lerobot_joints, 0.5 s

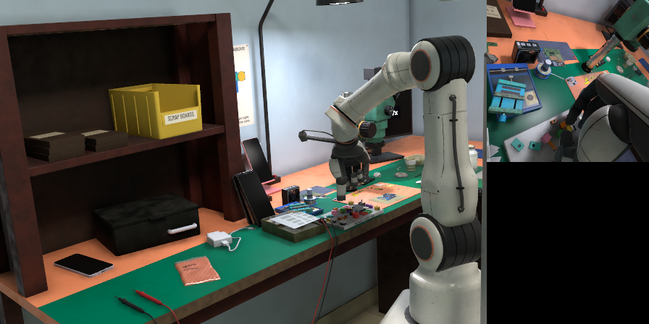R joints 39 -4 120 -39 46 38, 428 -348 49, -2 8 -100, 31 -95 -9, 2, tips 25 50 155, 26 84 157, 9 62 106, -14 57 94, -30 56 84. Torso joints 269. Camera -201 1183 560, 52 -83 -22, -86 -51 -8
{"j1.pos": 38.8, "j2.pos": -4.2, "j3.pos": 120.2, "j4.pos": -38.6, "j5.pos": 45.7, "j6.pos": 38.3, "grip.pos": 2, "thumb_x.pos": 24.6, "thumb_y.pos": 49.6, "thumb_z.pos": 154.7, "index_x.pos": 25.9, "index_y.pos": 84.0, "index_z.pos": 156.7, "middle_x.pos": 9.3, "middle_y.pos": 62.1, "middle_z.pos": 105.9, "ring_x.pos": -14.3, "ring_y.pos": 57.0, "ring_z.pos": 93.8, "little_x.pos": -30.1, "little_y.pos": 55.6, "little_z.pos": 84.4, "t1.pos": 269.2}

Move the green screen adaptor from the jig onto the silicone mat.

{"j1.pos": 38.8, "j2.pos": -2.2, "j3.pos": 122.0, "j4.pos": -39.7, "j5.pos": 42.0, "j6.pos": 43.1, "grip.pos": 2, "thumb_x.pos": 24.6, "thumb_y.pos": 49.5, "thumb_z.pos": 154.7, "index_x.pos": 25.8, "index_y.pos": 84.2, "index_z.pos": 156.8, "middle_x.pos": 9.2, "middle_y.pos": 62.0, "middle_z.pos": 105.9, "ring_x.pos": -14.1, "ring_y.pos": 57.1, "ring_z.pos": 94.3, "little_x.pos": -29.6, "little_y.pos": 55.6, "little_z.pos": 84.5, "t1.pos": 269.2}
